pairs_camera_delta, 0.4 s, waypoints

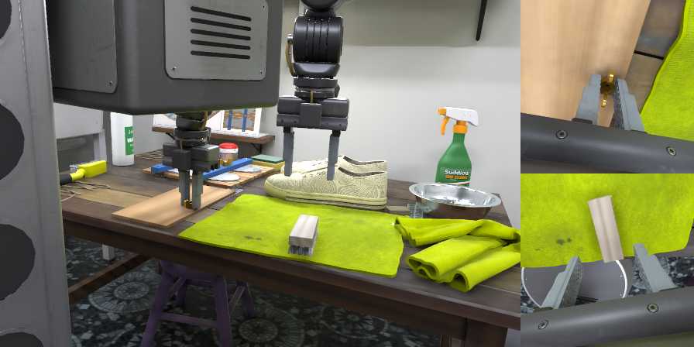R 82 -5 694, -4 97 24, 97 9 -23, 60. L -146 57 868, -4 97 24, 91 14 -40, 17. Base. Camera 291, 4 -97 -24

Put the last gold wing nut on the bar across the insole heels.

R: position x=+0 y=+0 z=+0 | L: position x=-2 y=-45 z=+4 rotation rx=+0.1 ry=-5.4 rz=-1.3 grip=-17 | base forward=+0 left=+0 turn_left=+0.0
